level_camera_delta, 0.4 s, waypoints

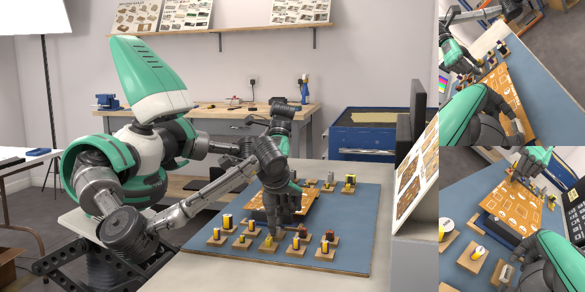R 117 394 986, 0 100 4, 38 -4 93, 21, tips 15 21 124, 15 72 125, 6 43 74, -10 40 66, -21 39 60. L 134 375 1275, 0 100 -3, 35 2 94, 12, tips 15 -28 125, 15 -66 126, 6 -45 63, -10 -43 56, -22 -42 51. Base. Camera 1282, -1 20 98, 100 3 0

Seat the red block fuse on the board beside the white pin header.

R500502500500500500499t500500500i500500500m500500501r500500500l500500500 L502472519500500500504t500503500i500497500m500501505r500501502l500500503
